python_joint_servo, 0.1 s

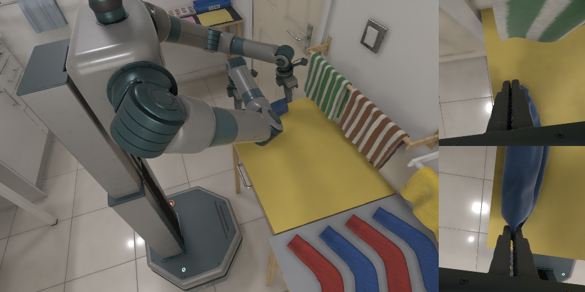R joints 47 -15 -84 79 46 -96 90, 405 240 823, 0 0 -100, -1 -100 0, 5. L joints 49 34 -64 87 47 -79 46, 673 238 821, 23 1 -97, -1 -100 -1, 3. Torso joints 826. Base. Camera 132 -585 1641, 12 63 -77, 95 -30 -9
right.servo_j([0.829, -0.260, -1.474, 1.372, 0.804, -1.680, 1.563])
right.gripper.move(0.005)
left.servo_j([0.848, 0.598, -1.125, 1.523, 0.818, -1.378, 0.812])
left.gripper.move(0.003)
torso.move(0.826)
base.move(0.000, 0.000, 0.000)

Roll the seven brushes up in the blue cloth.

right.servo_j([0.829, -0.259, -1.473, 1.373, 0.804, -1.682, 1.563])
right.gripper.move(0.003)
left.servo_j([0.851, 0.600, -1.123, 1.532, 0.821, -1.386, 0.816])
left.gripper.move(0.001)
